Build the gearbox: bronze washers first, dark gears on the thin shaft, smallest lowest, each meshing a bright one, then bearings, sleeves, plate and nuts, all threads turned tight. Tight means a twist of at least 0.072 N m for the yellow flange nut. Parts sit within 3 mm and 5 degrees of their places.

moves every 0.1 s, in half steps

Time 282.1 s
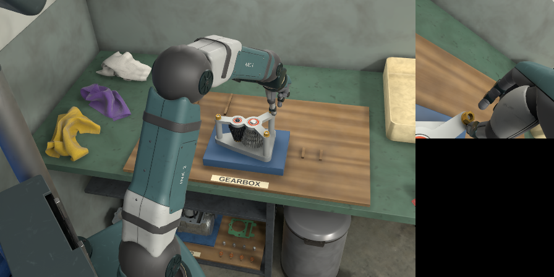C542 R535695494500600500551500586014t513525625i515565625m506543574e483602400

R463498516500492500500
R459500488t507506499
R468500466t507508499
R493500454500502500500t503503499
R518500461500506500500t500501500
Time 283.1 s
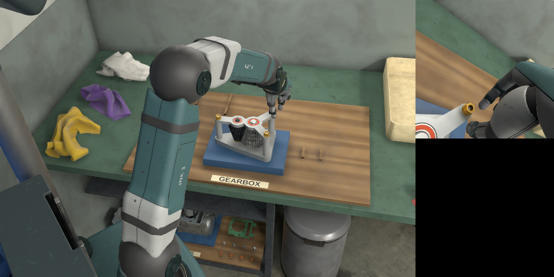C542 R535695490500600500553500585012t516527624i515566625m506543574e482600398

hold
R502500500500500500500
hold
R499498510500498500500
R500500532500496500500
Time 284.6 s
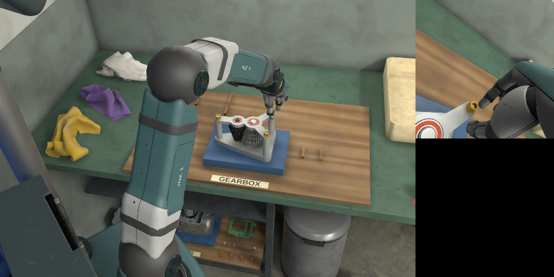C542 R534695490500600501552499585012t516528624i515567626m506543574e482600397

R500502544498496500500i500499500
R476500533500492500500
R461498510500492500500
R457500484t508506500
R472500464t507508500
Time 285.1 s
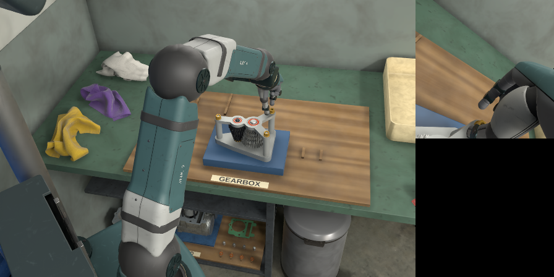C542 R528695495500600500548500588014t514525625i515566626m506543574e481601400

R497500452502504500500t502503500
R522500465500508500500t499500500
R541502488500508500500
R546502509t499499500i499493499
R532500534i500494499
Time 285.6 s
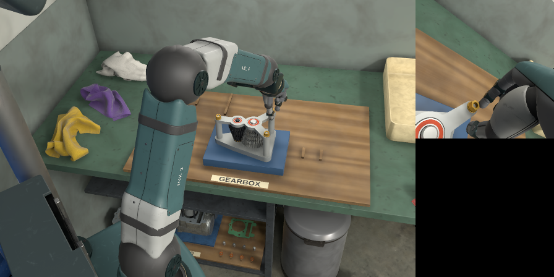C542 R533695490500600501552499585013t515528625i515567626m506543574e481600397

R506500544500498500500i500498500
R480500537500494500500i500500499
R463498514500492500500i500501500
R457500490500494500500t507505500
R468500468t508508499
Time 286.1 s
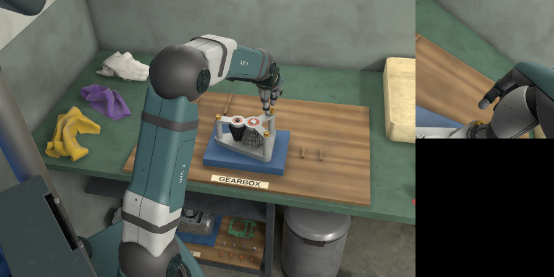C542 R529695495500600500548500588015t514525625i515566625m506543574e481601400

R493500454500504500500t503503499
R518500461500508500500t500501500
R537502484500508500500
R544502504i499494499
R536500528t499499500i499493499
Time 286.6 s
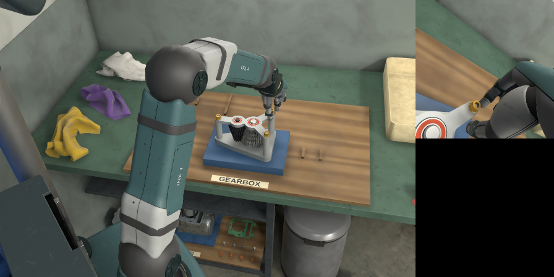C542 R533695489500600500552500586013t516528625i515568626m506543574e481600397

R514500543500498500500i500498500
R486500541500494500500
R467498520500492500500
R456500496500494500500t506505500
R464500472t508509499
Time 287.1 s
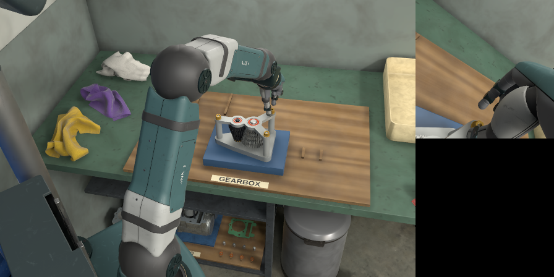C542 R529695496500600500548500588016t513524625i515566626m506543574e481601400

R485500453502502500500t504505499
R512500459500506500500t500501500
R533500478500508500500t499499500
R544502498498508502500i499495498
R541502522i499493498
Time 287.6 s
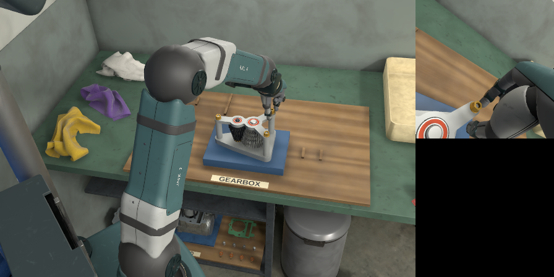C542 R532695489500600500552500586013t516528624i515568626m506543574e481600397

R518500543500498500500i500497499
R492500544500494498500i500500501
R471498522502492500500i500501500
R458500502502494500500
R460500492500496500500t508507500
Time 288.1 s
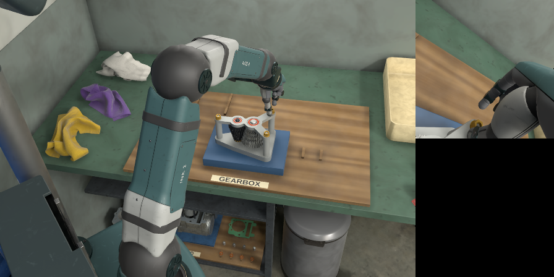C542 R530696496500600500549500587016t513524625i515566625m506543574e481602400

R480500491t504505499
Rt501502500
R500500500500500500500t499500500
R498500500
R499500486
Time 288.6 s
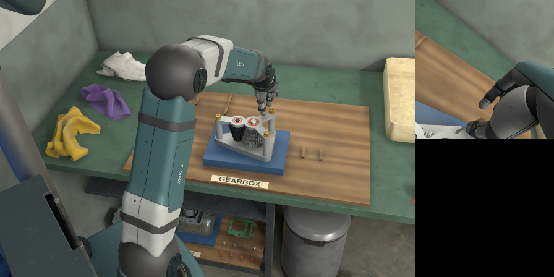C542 R527696495500600500547500588012t516528624i515566625m506543574e480601399

R500500466500504500500
R510498461500506500500
R530500472500508500500
R544502494500508500500
R545502519i500492499
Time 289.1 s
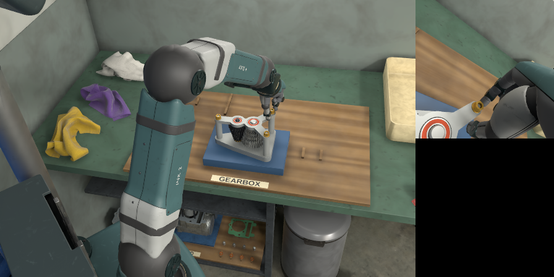C542 R532696489500600500552500586014t515528624i515569625m506543574e481599396

R522500539500500500500
R495502546498494500500i500499500
R474500529500492500500
R460498506502492500500
R459500484t509507499
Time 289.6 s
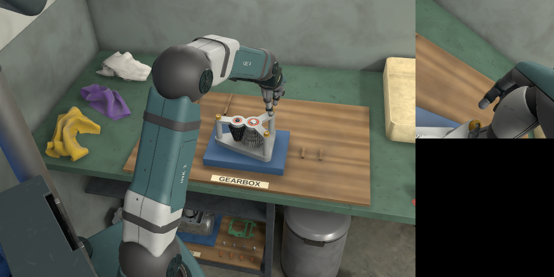C542 R530696496500600500548500587017t511523625i515566625m506543574e482602401

R474500462500500500500t507507499
R501500454500504500500t502502500
R526500465500508500500
R541502490500508500500t498499501
R545502513i499493499
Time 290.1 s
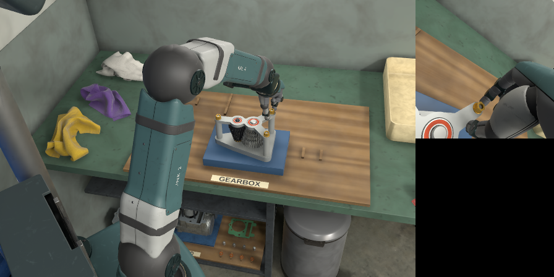C542 R531696489500600500551500586014t516528624i515570626m506543574e480599396

R528500534t499499500i500494499
R503500546500496500500i500498500
R480500533500494500500
R461498512500492500500i500501500
R457500490t508506499
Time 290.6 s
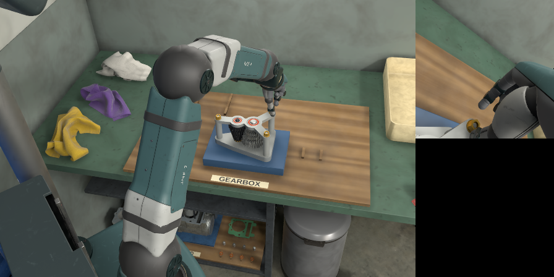C542 R532696496500600500549500587018t505522624i515566625m506543574e482602401

R466498466t513507500
R492500456502504500500t507505499
R520500461500508500500t502502500
R537502486500508502500t499499500
R546502509498506502500t497498500i499493499
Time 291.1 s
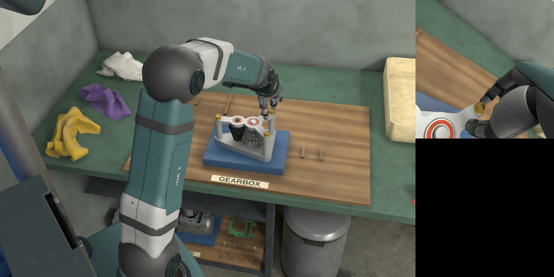C542 R530696489500600500551500586013t518529624i515571626m506543574e480599396

R534500530i500493499
R510500545500498500500i500498500
R484500537500494498500
R463498518502492498500t502502500
R456500494502494500500t507506500
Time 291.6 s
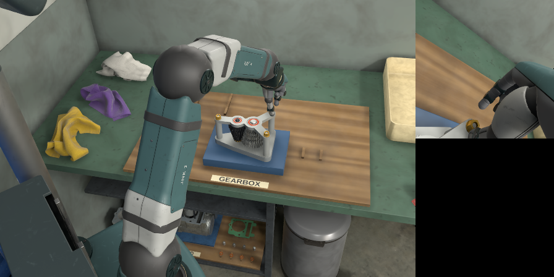C542 R531696496500600500549500587019t510521624i515566625m506543574e482602401

R466500470500498500500t508508500
R488500455500502500500t504505500
R514500459500506500500
R533500480500508500500t499500500
R548502503498508502500t498498500i499495499
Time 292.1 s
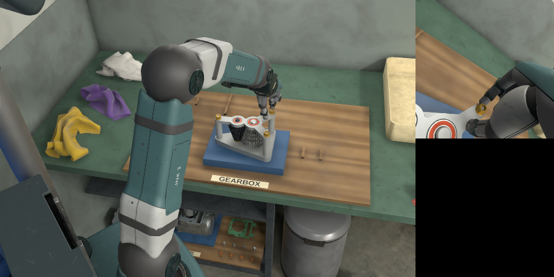C542 R530696489500600501551499586013t517530624i516572626m506543574e480599396

R539500524i499493499
R516500545500498500500
R490500539500494498500i500499500
R469500520502492498500
R458500500502494500500i500501500
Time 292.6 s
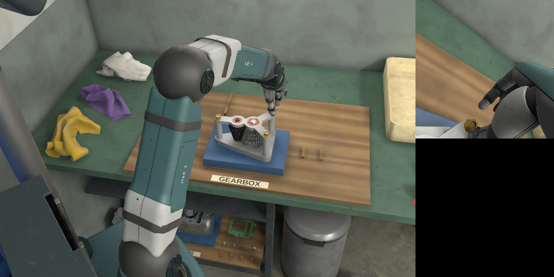C542 R532696496500600500549500587018t509521625i515566625m506543574e482602401

R461500476t508508500
R482500459500502500500t506506500
R509500454500506500500t504503500
R530500474500508500500t501500500
R544502496498508500500t498498500i500495499
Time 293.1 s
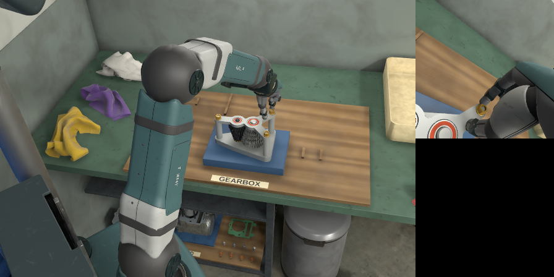C542 R529696489500600501551499586014t518530624i515573626m506543574e480599396

R544502506i500492499
hold
R506500502t499499500i500499500
hold
hold
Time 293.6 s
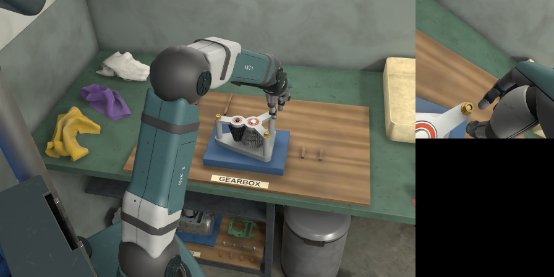C542 R535696490500600500552500585012t516528624i516566625m506543574e482601398

hold
R494500504496488494500
R488498507493474486500
R483500509491468481500
R483500509491466479500
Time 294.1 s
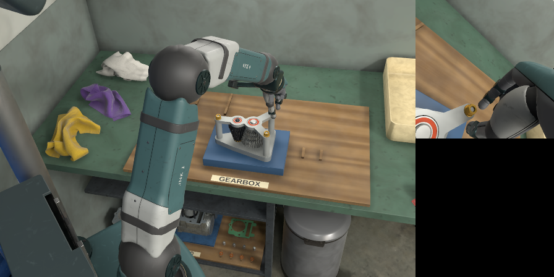C542 R534696491507600497542500591012t515527624i516566625m506543574e481601398

R484500507495466478500
R484500507499470478500
R488500505501482486500
hold
hold
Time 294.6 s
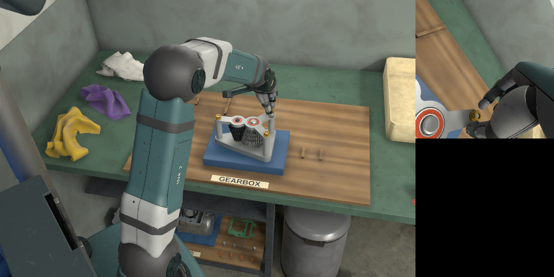C542 R531696493524597498520497598012t515527624i516566625m506543574e480600398

hold
Rt500505500i500495500
hold
Rt500505500i500495500
Rt499505500i500494500
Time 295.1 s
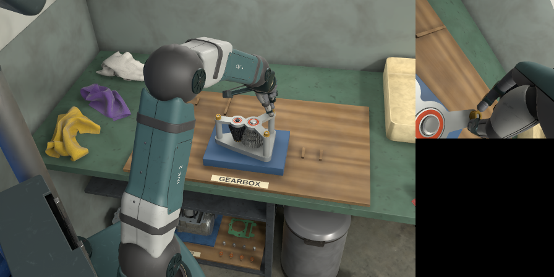C542 R531696493524597498520497598006t515532625i516561626m506543574e480600398

Rt499500500
Rt500499500i501494500
Rt501507498i501494498
Rt502520494i503482493m500500498
Rt504531487i506472485m500500497
Rt504527489i505476488m500500497
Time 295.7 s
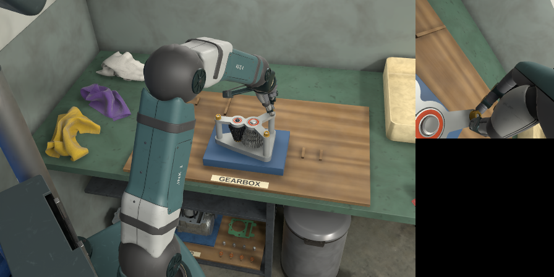C542 R531696493524597498520498598001t514534624i516556625m506544572e480600398

Rt503518494i503483493m500500497
R500500498502510508500t503515495i502486495m500500497
R502502498503520516500m500500497
R504504498505526518500t504517494i503484493m500500497
R504504498507526518500t506520493i504480491m500500497
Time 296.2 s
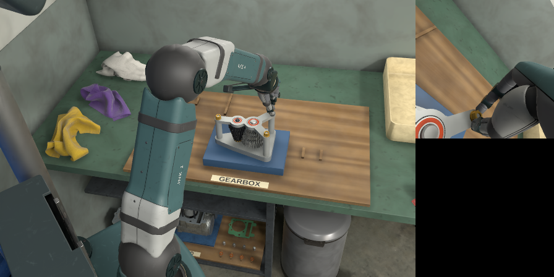C542 R531696493513599498534498594001t511534624i516556625m506544568e480600398

R504504498507526518500t507523491i504477489m500500497
R502504498509528519500t509526489i505475488m500500497
R502504498509528519500t511529487i505473486m500500497
R502504496511528517500t513532485i505470484
R502504496511528517500m500501498
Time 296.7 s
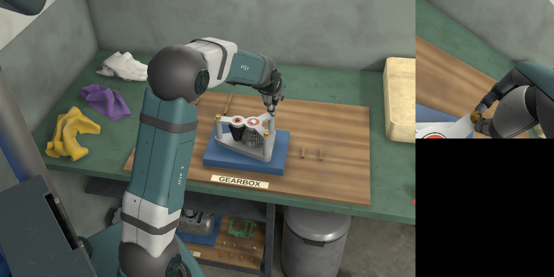C542 R531696493498600505555497583000t506536623i517555625m506544564e481600398

R502502496511526517500t516531485i505472484
R500502496507516510500t518531486
hold
Rt514526488i505472484
Rt509513494
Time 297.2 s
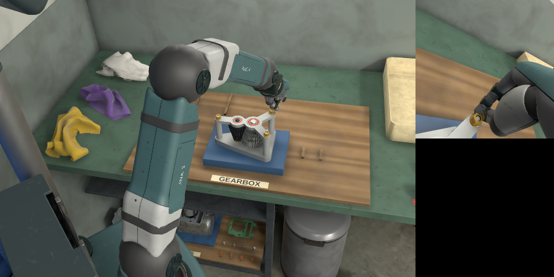C542 R532696494493599510563497577000t509554617i518551623m506545563e481600398

R494500492t509512494i505474486
Rt509511495i504475486
R494496492496500502500t508502499i503484492m500500502
R494494492t505486505i499502499m500499504
R494494492496500502500t504475507i498515502m500499510
Rt504474507i498515502m500499506
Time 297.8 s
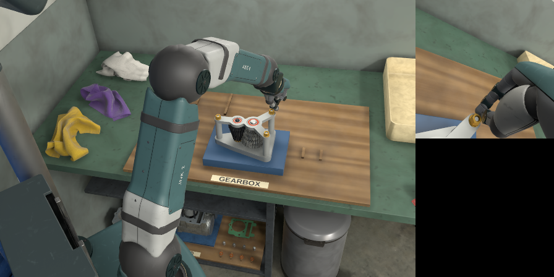C542 R532695493492599508564499577000t508550618i516555624m506544567e481600398

R494502496t506473507
Rt506472507m500500502
Rt507475505i500502500
Rt503494501
R500498500500498498500t500503500m500500502
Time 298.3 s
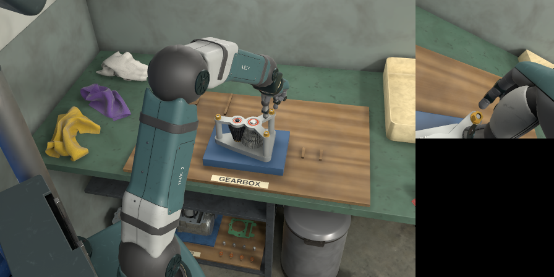C542 R531696493491599507563500577021t516520625i515567625m506544572e481600398

R500500502496490494500t498507499
R498500502491480489500
R496500502489474485500
R496498502491472483500
R498500500493474482500t500501500
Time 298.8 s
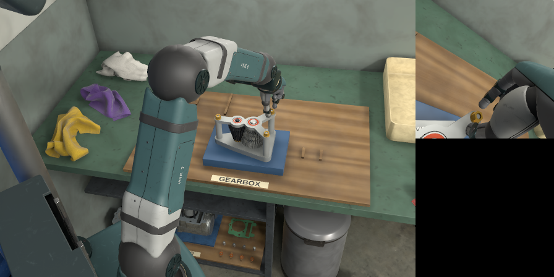C542 R531696493501600500549500587015t515526624i515567625m506544574e481601399

R498500500495476482500
R498500500499484488500
R498502500
hold
hold
Rt500505500i500495500
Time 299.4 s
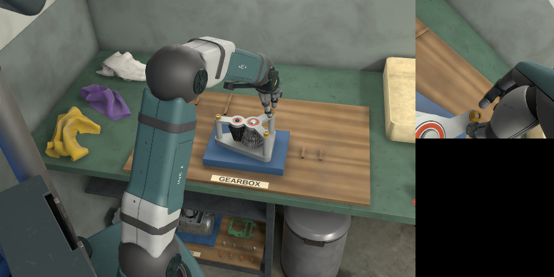C542 R531696492510600499539497592014t515526624i515567625m506544574e481600398

hold
Ri500495500
Rt500505500i500495500
Rt500505500i500495500
Rt500505500i500495500
